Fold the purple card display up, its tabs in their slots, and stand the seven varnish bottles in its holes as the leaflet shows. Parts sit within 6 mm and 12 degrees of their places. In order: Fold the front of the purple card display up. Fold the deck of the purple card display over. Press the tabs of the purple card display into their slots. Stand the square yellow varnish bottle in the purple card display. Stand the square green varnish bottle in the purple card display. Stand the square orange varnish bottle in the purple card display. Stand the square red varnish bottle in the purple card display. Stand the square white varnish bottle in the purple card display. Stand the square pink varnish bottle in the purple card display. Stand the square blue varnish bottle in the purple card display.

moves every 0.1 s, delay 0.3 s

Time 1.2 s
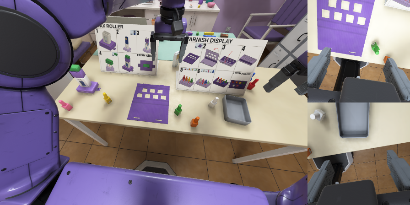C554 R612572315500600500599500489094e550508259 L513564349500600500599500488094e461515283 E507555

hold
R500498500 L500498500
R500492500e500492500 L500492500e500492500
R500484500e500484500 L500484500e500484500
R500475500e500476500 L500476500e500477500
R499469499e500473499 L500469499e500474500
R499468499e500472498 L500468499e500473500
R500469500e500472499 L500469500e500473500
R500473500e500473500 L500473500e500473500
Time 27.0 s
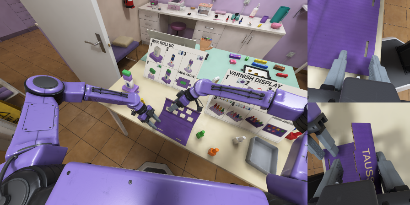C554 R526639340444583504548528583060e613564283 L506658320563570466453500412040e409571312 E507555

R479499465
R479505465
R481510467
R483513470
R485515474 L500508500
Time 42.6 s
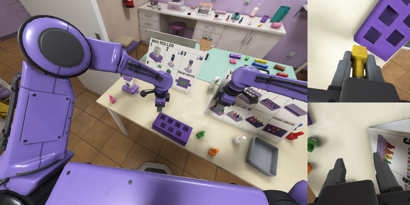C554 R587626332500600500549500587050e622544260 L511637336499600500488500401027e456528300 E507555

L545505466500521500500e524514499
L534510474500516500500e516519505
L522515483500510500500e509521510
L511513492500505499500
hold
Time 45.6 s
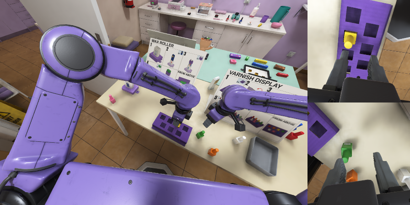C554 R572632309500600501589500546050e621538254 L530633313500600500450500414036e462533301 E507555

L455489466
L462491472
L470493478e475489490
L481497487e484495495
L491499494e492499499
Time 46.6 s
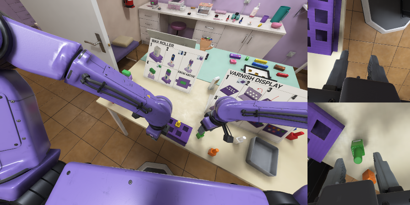C554 R568639304500600499595501531050e619537257 L504626294500600500450500414036e440517291 E507555

R499519498
R499528498
R499531498501499500500e498512519
R499528499e499513517
R499522499e499511513
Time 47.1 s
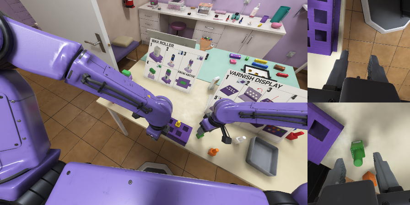C554 R568643303500600500595500531050e618537259 L504626293500600500450500414036e440517291 E507555

R500513499
R500506499500500500468
hold
R500500500
hold
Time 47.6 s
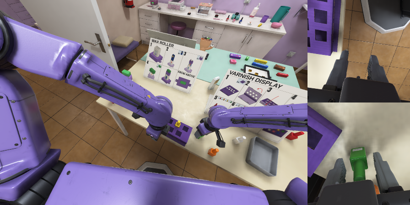C554 R567653303500600501595499532050e617541266 L504626293500600499450499414036e440517291 E507555

R500498500
R500487500
R500476500500497500500
R498471501500483500500e507494482
R496474501500467500500e509501484
R493479503500455500500e508506491
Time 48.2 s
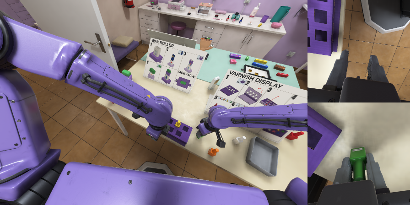C554 R567652303500600501595500532027e617541265 L504626293500600499450499414036e440517291 E507555

R490482505500450500500e504506497
R485485507500448500500e501505504
R482487508500448500500e497505510
R479489508500448500500e496505514
R479490509500448500500e494505516
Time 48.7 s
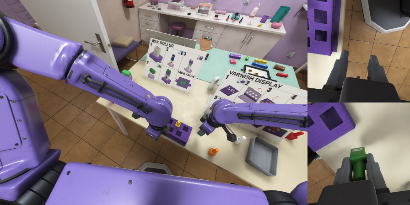C554 R565642304500600501571499571027e620540260 L504626293500600499450499414036e440517291 E507555

R478490509500448500500e493505516
R478490509500448500500e493505516
R478491509500448500500e493506516
R479494509500449500500e493507517
R482502508500449501500
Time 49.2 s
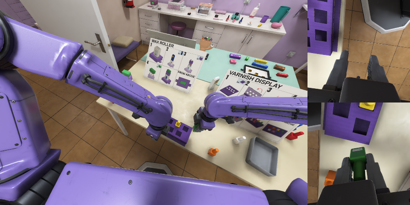C554 R557637307500600500501500600027e618542265 L504626293500600500450499414036e440517291 E507555

R485510506500451501500
R490519504500459501500
R495524502501468501500
R498519501501481500500
hold
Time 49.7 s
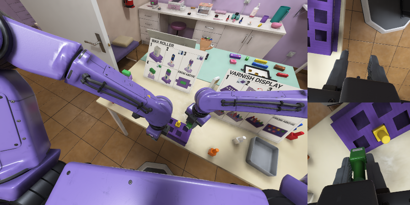C554 R549636311500600499431500573027e615546273 L504626293500600500450500414036e440517291 E507555

hold
hold
hold
hold
R500506499
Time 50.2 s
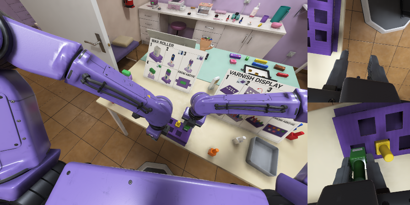C554 R547642311500600500413500550027e614550276 L504626293500600500450499414036e440517291 E507555

R500512499
R500518499e500512506
R500521500
R500521500
R500518500
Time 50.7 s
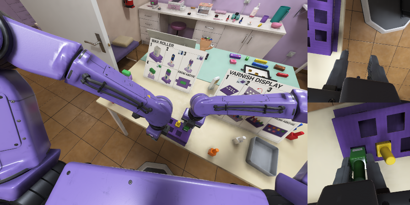C554 R547645311500600500413500550027e614550277 L504626293500600500450499414036e440517291 E507555

R500511500
R499505499500500500510
R500501500500500500509
R500500500
hold
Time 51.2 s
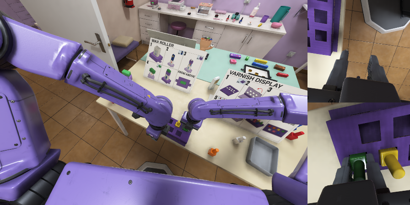C554 R547652311500600500413500550027e613555280 L504626293500600499450499414036e440517291 E507555

R500498500 L498499501
R500487500 L490495506
R500474500 L479489513
R500459500500499500500 L466483521
R501450500500498500514e509481480 L457478527
R511450503500497500500 L452476530
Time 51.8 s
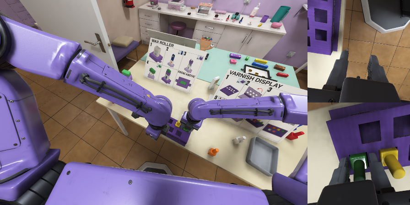C554 R547651311500600500413500550036e613554280 L503626294500600499450499414036e438517291 E507555

R522456506500496500500 L450475532
R528466507499496500500 L450474532
R526475507499496500500 L450474532e447515479
R518486505 L450474532e453517479
L451476531e459517481
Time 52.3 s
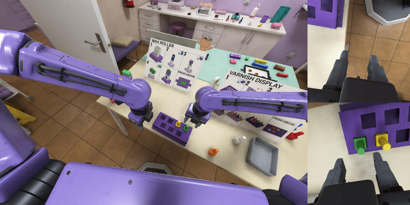C554 R551633312499600501412499547050e618548270 L486617305501600499450500414036e417519286 E507555

L458479527e466518486
L467484521e473519492
R501500500 L480490513e483514497
L490495507
hold
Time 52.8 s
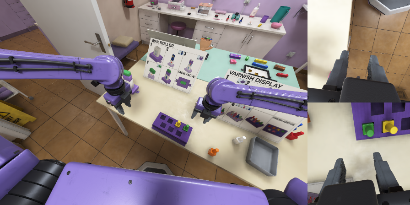C554 R558626314499600500410499544050e622548264 L464606319501600499450500414036e394528277 E507555

hold
hold
hold
B496500504
B484500516
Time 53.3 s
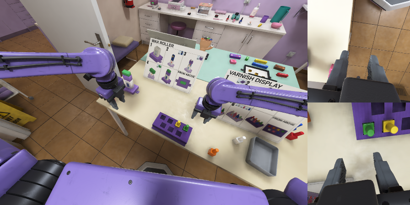C554 R558626314499600500410499544050e622548264 L460604321500600499450499414036e392530277 E507555

B468499531
R497497495 B455498543
L497497493 B451498546
R498498497 B455498541
B467499531
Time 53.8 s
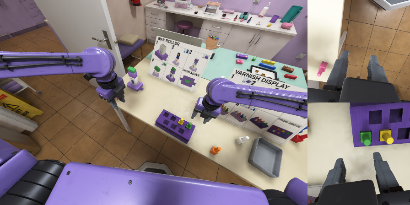C555 R557627313499600499410500544050e622548263 L460604321500600499450499414036e393529279 E507555

B484500514
R503503505 L503502506 B496500495
B500500476
R502501500 B500500459
L502499498 B499500445
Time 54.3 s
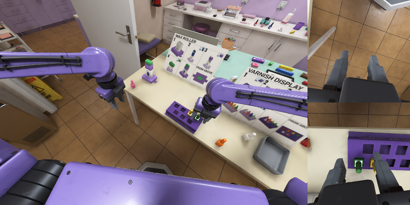C554 R558626315500600500410499544050e622548266 L460603322500600500450500414036e392530278 E507555

B499500438
B499500437
B499500443
B499500455
B499500472
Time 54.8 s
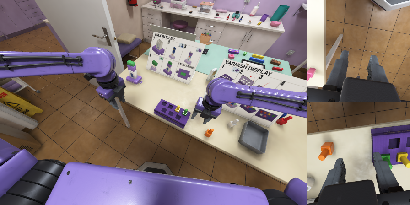C554 R558626314499600500410499544050e620548268 L460604322500600500450500414036e391529275 E507555

R499499499 L498499498
R498499500
hold
hold
hold
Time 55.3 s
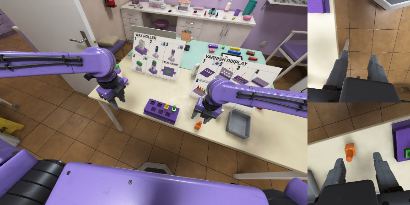C554 R558626314499600500410499544050e622548264 L460604322500600500450499414036e392529278 E507555

R501500500
hold
hold
R506508502
R512516503
